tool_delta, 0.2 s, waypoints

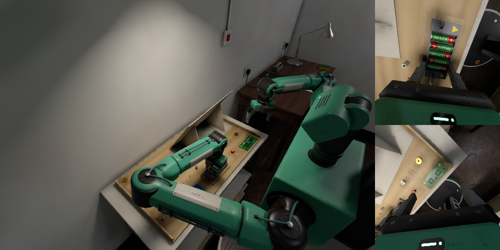R 384 686 839, -1 100 0, 99 1 15, 110. L 122 817 600, -1 100 0, 75 0 -66, 57. Camera 882, -1 65 76, 100 1 0

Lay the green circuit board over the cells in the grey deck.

R501498502500500512461 L488494488500500500500
